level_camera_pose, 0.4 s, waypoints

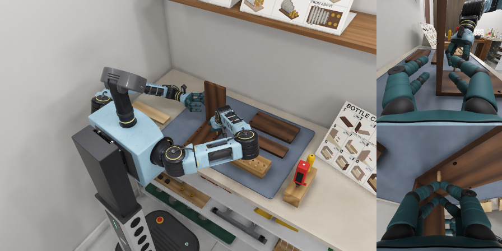R 50 1224 1206, -15 87 48, -95 0 -31, 0, tips 18 -6 132, 19 8 132, -19 7 132, -19 -7 132. L -18 1174 1330, 82 -2 -58, -58 -2 -82, 40, tips 19 28 131, 19 -28 131, -19 -28 130, -19 28 131. Base. Camera 1291, -6 71 71, 100 8 0
R512806551485587548405500469000t500500500i500500500m500500500r500500500 L496793583582498442442498418040t500500500i500500500m500500500r500500500 B500500500

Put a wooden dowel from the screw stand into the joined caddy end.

R512810552484587548405499470000t500508497i500492496m500490495r500511495 L496793583582498442442496418040r500501500
